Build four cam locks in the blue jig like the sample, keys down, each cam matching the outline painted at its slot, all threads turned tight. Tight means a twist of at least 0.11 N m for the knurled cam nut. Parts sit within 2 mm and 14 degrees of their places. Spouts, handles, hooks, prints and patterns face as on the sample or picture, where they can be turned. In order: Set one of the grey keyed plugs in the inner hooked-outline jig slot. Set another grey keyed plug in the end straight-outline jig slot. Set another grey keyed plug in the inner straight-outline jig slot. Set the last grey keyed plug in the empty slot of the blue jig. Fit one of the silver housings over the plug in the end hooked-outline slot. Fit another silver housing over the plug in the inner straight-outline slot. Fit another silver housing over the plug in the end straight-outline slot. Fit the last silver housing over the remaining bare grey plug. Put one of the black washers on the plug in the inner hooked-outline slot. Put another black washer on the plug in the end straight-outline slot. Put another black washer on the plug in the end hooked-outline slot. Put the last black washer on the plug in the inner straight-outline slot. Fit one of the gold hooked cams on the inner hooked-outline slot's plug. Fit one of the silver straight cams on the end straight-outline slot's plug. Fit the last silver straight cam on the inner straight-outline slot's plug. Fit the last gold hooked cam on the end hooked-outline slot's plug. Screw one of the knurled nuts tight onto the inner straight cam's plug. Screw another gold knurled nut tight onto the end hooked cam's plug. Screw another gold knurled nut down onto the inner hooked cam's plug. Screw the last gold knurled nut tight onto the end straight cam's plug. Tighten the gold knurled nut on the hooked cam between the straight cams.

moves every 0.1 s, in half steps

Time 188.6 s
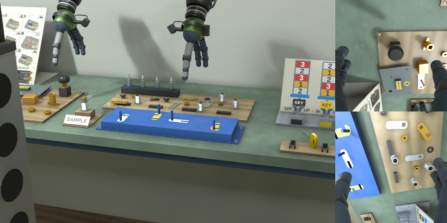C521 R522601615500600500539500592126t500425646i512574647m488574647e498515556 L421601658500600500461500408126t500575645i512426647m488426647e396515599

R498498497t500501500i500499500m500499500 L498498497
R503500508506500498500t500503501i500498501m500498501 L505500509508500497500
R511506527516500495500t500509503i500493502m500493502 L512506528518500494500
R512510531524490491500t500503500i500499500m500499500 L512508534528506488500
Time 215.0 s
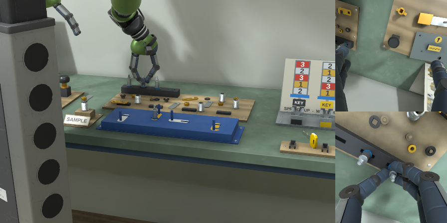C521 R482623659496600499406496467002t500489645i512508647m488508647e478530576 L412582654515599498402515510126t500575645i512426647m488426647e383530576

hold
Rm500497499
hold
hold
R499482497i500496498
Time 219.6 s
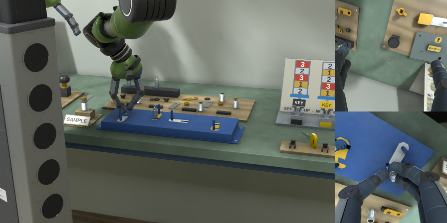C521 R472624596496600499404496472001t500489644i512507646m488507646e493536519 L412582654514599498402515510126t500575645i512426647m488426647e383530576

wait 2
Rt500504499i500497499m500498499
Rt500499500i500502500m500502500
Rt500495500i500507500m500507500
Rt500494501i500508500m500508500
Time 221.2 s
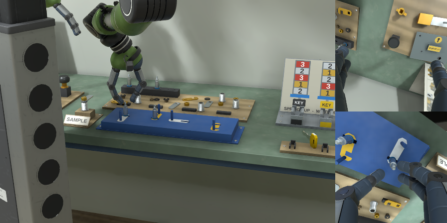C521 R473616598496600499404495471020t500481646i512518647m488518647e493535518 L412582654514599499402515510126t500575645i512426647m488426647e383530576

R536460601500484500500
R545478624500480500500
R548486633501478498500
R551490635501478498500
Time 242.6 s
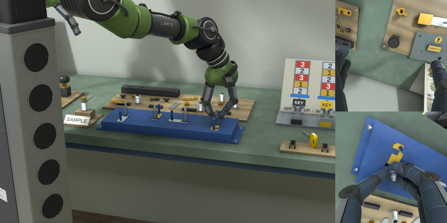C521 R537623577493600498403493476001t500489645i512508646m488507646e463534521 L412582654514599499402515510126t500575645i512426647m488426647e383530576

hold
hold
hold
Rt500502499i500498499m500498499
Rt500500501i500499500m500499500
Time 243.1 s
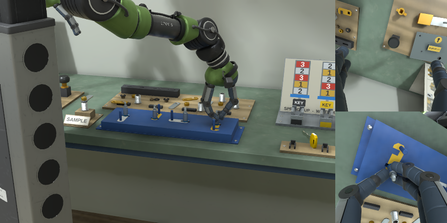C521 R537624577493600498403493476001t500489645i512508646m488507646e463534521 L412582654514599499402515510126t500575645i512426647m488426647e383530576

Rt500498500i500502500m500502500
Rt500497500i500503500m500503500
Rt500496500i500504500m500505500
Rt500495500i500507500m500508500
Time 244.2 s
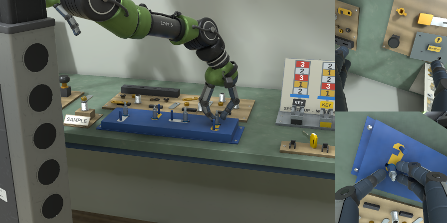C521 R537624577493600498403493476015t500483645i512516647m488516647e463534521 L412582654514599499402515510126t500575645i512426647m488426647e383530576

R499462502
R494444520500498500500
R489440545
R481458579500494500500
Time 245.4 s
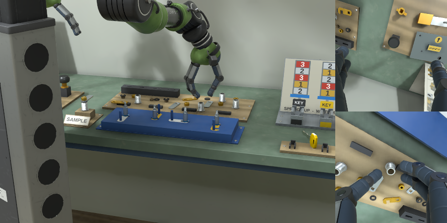C521 R529620613494600498405494469028t500477646i512522647m488523647e481538534 L412582654514599498402515510126t500575645i512426647m488426647e382530576

R495518518502498501500
hold
hold
hold
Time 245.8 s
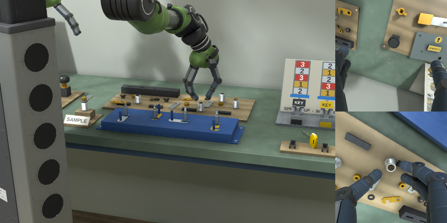C521 R528622616494600498406494468028t500477646i512522647m488523647e483538536 L412582654514599498402515510126t500575645i512426647m488426647e382530576

R499500497
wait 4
R499500497
hold
hold
R501504498
R500512500
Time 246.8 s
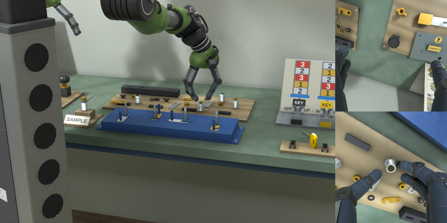C521 R528622615494600498406494468028t500477646i512522647m488523647e482538536 L412582654514599498402515510126t500575645i512426647m488426647e383530576

R502522501
R500530500
R500532500
R498528499
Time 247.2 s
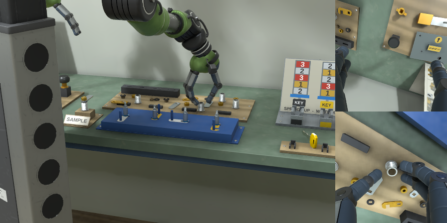C521 R529626616494600498406494468028t500477646i512522647m488523647e483538537 L412582654514599498402515510126t500575645i512426647m488426647e383530576

hold
hold
hold
Rt500505500i500496500m500496500
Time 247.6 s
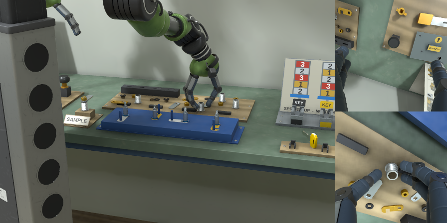C521 R528629616494600498406494468028t500477646i512522647m488523647e483538538 L412582654514599498402515510126t500575645i512426647m488426647e383530576

Rt500506500i500495500m500495500
Rt500506500i500495500m500495500
Rt500506500i500495500m500495500
Rt500506500i500495500m500495500
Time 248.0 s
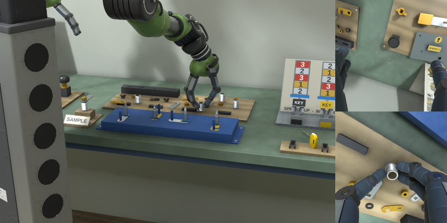C521 R528629616494600498406494468018t500482646i512518647m488518647e483538538 L412582654514599498402515510126t500575645i512426647m488426647e383530576

Rt500506500i500495500m500495500
Rt500506500i500495500m500495500
Rt500502499i500499499m500499499
Rt500505497i500497498m500496498
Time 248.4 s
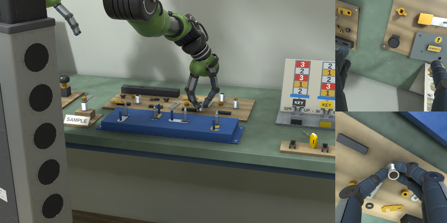C521 R528629616494600498406494468011t500487647i512514647m488515647e483538538 L412582654514599498402515510126t500575645i512426647m488426647e383530576

Rt500508496i500495497m500494497
Rt500510496i500493498m500492498
Ri500493498m500492498
hold
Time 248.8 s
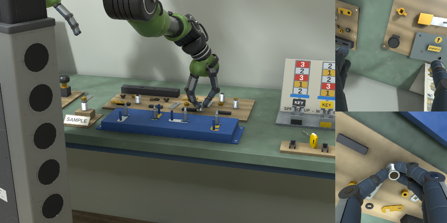C521 R528629616494600498406494468009t500488645i512513646m488515647e483538538 L412582654514599498402515510126t500575645i512426647m488426647e383530576

Rt500508497m500492497
hold
hold
hold
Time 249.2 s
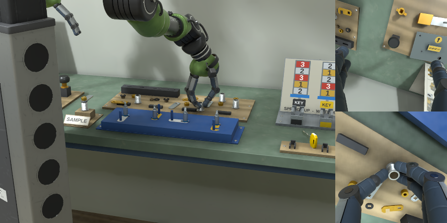C521 R529629616494600498406494468009t500488645i512513646m488515647e483538538 L412582654514599498402515510126t500575645i512426647m488426647e383530576

hold
R500498500
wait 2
R500484500
R501468496
R505452474
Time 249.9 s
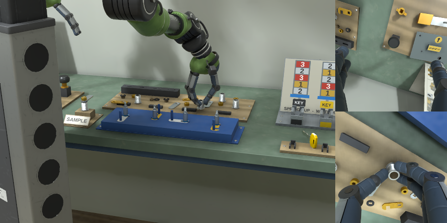C521 R529626616494600498406494468009t500488645i512513646m488515647e483538538 L412582654514599498402515510126t500575645i512426647m488426647e383530576

R511444445
R517442413499500502500
R522444392
R526446378
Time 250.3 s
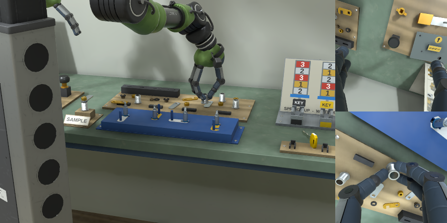C521 R531618606493600498406493468009t500488645i512513646m488515647e478537528 L412582654514599498402515510126t500575645i512426647m488426647e383530576

R528446372
R528448372499500502500
R527454376
R522478399
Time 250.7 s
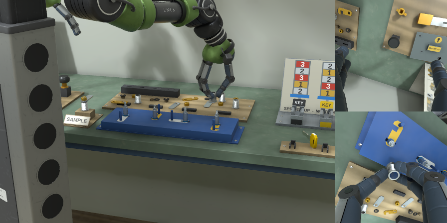C521 R536610584492600498406492468009t500488645i512513646m488515647e466534520 L412582654514599499402515510126t500575645i512426647m488426647e383530576

R516502426
R509514458
R503512478
hold
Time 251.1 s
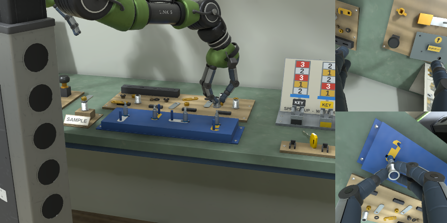C521 R538611577492600498406492468009t500488645i512513646m488515647e460533520 L412582654514599499402515510126t500575645i512426647m488426647e383530576

hold
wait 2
R499506502
R499512502501500498500
R501522503
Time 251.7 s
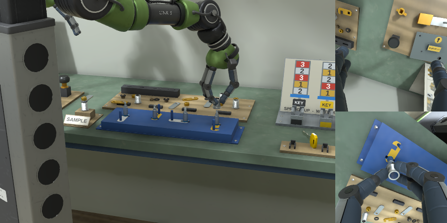C521 R537612577492600498406492468009t500488645i512513646m488515647e460533520 L412582654514599499402515510126t500575645i512426647m488426647e383530576

R500528500
R500528500
R500524500
R500520500
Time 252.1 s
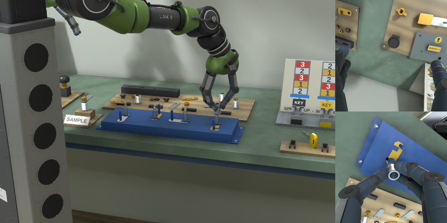C521 R538616577493600498406493468009t500488645i512513646m488515647e461533520 L412582654514599499402515510126t500575645i512426647m488426647e383530576

R500518500
R498520499
R498524499
R498526499
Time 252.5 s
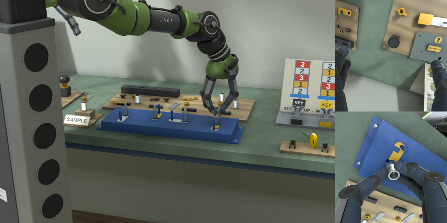C521 R538619577493600498406493468009t500488645i512513646m488515647e462534521 L412582654514599499402515510126t500575645i512426647m488426647e383530576

R498528499
R500524500
R500520500
R500512500
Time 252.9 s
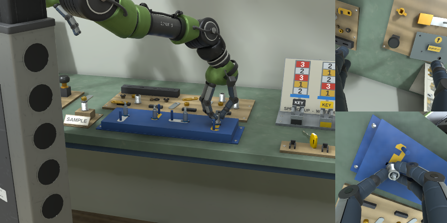C521 R537623577493600498406493468009t500488645i512513646m488515647e463534522 L412582654514599499402515510126t500575645i512426647m488426647e383530576

hold
hold
hold
R500502500t500504499i500497499m500496499
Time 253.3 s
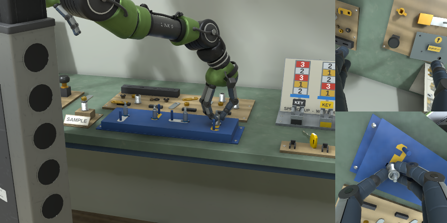C521 R538624577493600498406493468009t500488645i512513646m488515647e463534522 L412582654514599499402515510126t500575645i512426647m488426647e383530576

Rt500501500i500499500m500500501
Rt500499500i500502500m500502500
Rt500497500i500503500m500503500
Rt500496499i500504499m500504499
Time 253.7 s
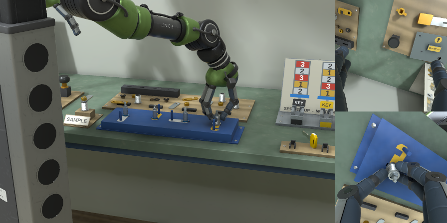C521 R538624577493600498406493468013t500486646i512516647m488517647e463534522 L412582654514599499402515510126t500575645i512426647m488426647e383530576

Rt500493500i500506500m500505500
Rt500494500i500504500m500503500
Rt500496500i500502500m500501500
hold
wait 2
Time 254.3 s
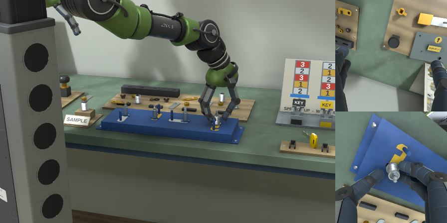C521 R538624577493600498406493468023t500479645i512519646m488520647e463534522 L412582654514599499402515510126t500575645i512426647m488426647e383530576

R498480499t500497500i500503500m500502500
R500460500
R505438511
R513428528500498500500
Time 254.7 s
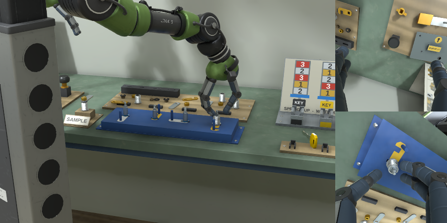C521 R538620577493600498406493468028t500477645i512522646m488522647e462534521 L412582654514599498402515510126t500575645i512426647m488426647e383530576

R525444560500496500500
R537468592500494500500
R546494615500494500500
R551508625500494500500
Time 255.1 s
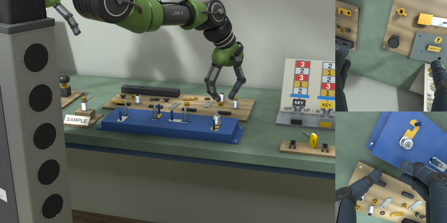C521 R543614591493600498407493465029t500476645i512522646m488522647e470536525 L412582654515599499402515510126t500575645i512426647m488426647e382530576

R551514628501494498500
R551516628501492498500
R551518625501492498500
R548520619
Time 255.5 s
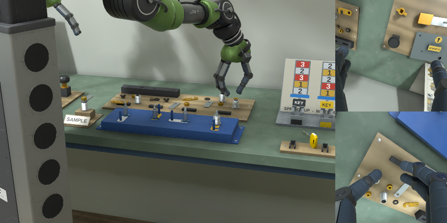C521 R552616610494600497408493462029t500476645i512522646m488522647e484538539 L412582654514599498402515510126t500575645i512426647m488426647e383530576

R538530595501494498500
R526538565
R513532535
R506518516
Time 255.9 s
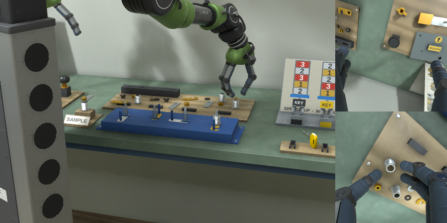C521 R556622621494600497409494460029t500476645i512522646m488522647e493537550 L412582654514599498402514510126t500575645i512426647m488426647e382530576

hold
hold
hold
hold
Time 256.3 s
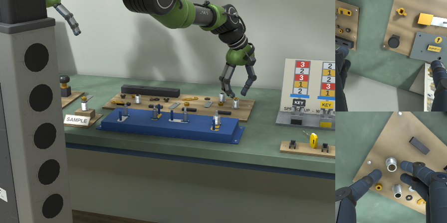C521 R556622622495600498409494460029t500476645i512522646m488522647e493537551 L412582654514599498402515510126t500575645i512426647m488426647e382530576

R498506499
R497512498
R497522498
R497530498
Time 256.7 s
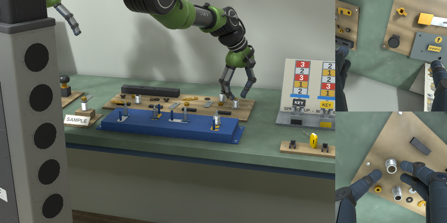C521 R556624621495600498409494460029t500476645i512522646m488522647e493537551 L412582654514599498402515510126t500575645i512426647m488426647e383530576

R498530499
R498528499
hold
hold
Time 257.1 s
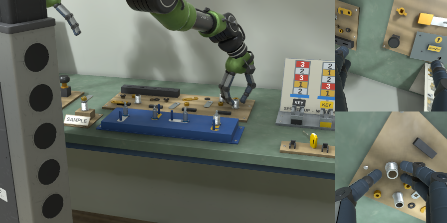C521 R556629622495600498409494460029t500476645i512522646m488522647e495536553 L412582654514599498402515510126t500575645i512426647m488426647e383530576

hold
Rt500504500i500497500m500495500
Rt500505500i500496500m500494500
Rt500505500i500496500
Rt500505500i500496500m500494499
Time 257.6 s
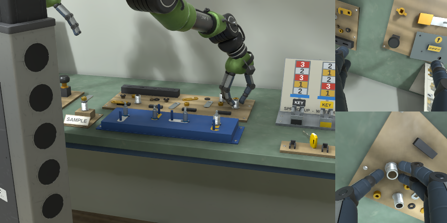C521 R556629622495600498409494460020t500481645i512519646m488517647e495536553 L412582654514599498402515510126t500575645i512426647m488426647e383530576

Rt500505500i500496500m500494499
Rt500505500i500496500m500495500
Rt500505500i500496500m500495500
Rt500500499i500496500m500501500
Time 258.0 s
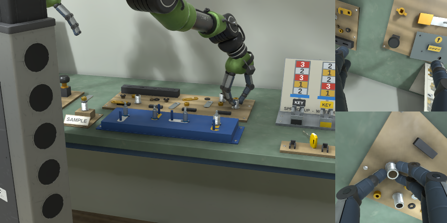C521 R556629622495600498409494460012t500485646i512515646m488513647e495536553 L412582654514599498402515510126t500575645i512426647m488426647e383530576

Rt500501499i500499500m500499499
R499500497t500504498i500498499m500496498
Rt500508497i500496498m500494498
Rt500507498i500497499
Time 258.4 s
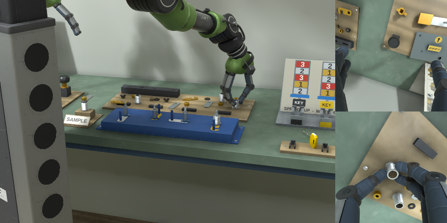C521 R556629621495600498409494460010t500486645i512514646m488512646e495536553 L412582654514599498402515510126t500575645i512426647m488426647e383530576

Ri500497499
hold
Ri500496499
hold
hold
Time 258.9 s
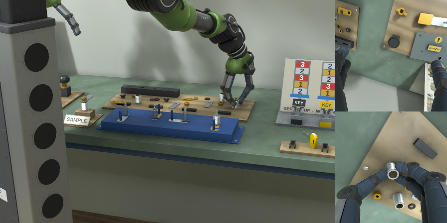C521 R556629621495600498409494460010t500486645i512515646m488512646e495536553 L412582654514599498402515510126t500575645i512426647m488426647e383530576

R493486493
R484474484499498502500
R465462467499496502500
R445458449499494502500
